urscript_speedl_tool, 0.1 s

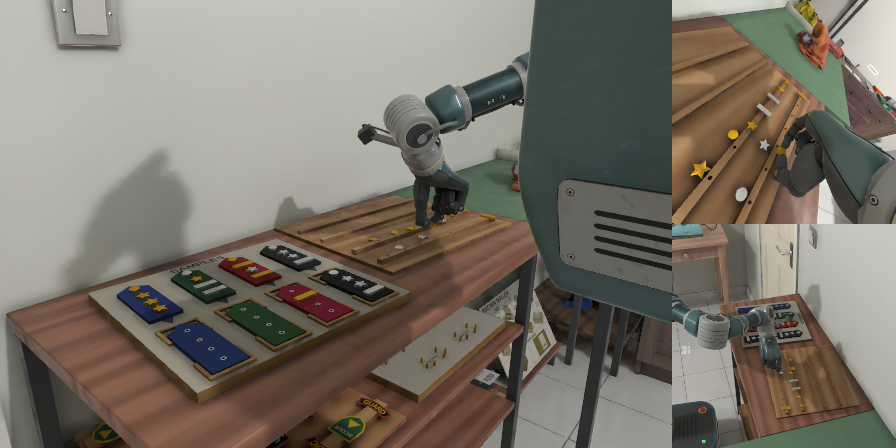R 172 283 868, 0 100 0, 67 0 74, 3, tips 18 33 107, 19 57 109, 7 45 63, -10 43 56, -22 42 51. Base. Camera 1175, 0 30 95, 100 1 0

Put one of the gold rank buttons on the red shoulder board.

speedl(in_tool([0.015, -0.223, 0.003, 0.00, -0.03, 0.11]), a=5)
rq_move(254)
set_thumb([0.000, 0.000, 0.000])
set_index([0.000, 0.000, 0.000])
set_middle([0.000, 0.000, 0.000])
set_ring([0.000, 0.000, 0.000])
set_little([0.000, 0.000, 0.000])
set_base([0.000, 0.000, 0.00])
